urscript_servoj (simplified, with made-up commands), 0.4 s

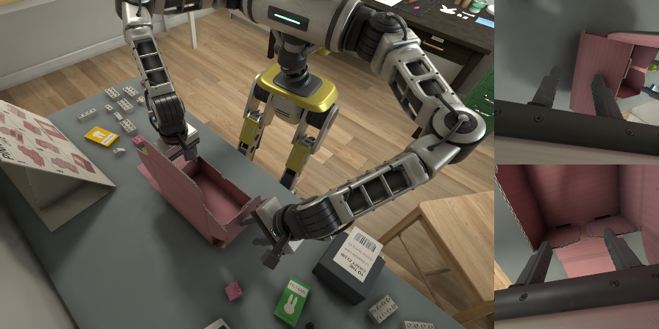R joints 97 18 -119 85 101 -64 -21, 470 -75 81, -1 1 -100, 99 -12 -1, 72. L joints 82 50 -100 80 119 -55 9, 523 200 102, 10 -54 -83, -16 -84 53, 44. Torso joints 414. Base. Camera 764 325 699, -52 -33 -79, -58 81 5
right: servoj([1.6892, 0.3184, -2.0785, 1.4817, 1.7584, -1.1190, -0.3586])
right: rq_move(89)
left: servoj([1.4381, 0.8670, -1.7434, 1.3898, 2.0702, -0.9520, 0.1652])
left: rq_move(153)
set_torso([0.414])
set_base([0.000, 0.000, 0.0000])

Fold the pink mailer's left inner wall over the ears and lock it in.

right: servoj([1.6833, 0.3164, -2.0860, 1.4837, 1.7507, -1.1114, -0.3499])
right: rq_move(88)
left: servoj([1.4791, 0.7678, -1.8159, 1.4705, 2.0141, -0.8435, 0.3406])
left: rq_move(130)
set_torso([0.411])
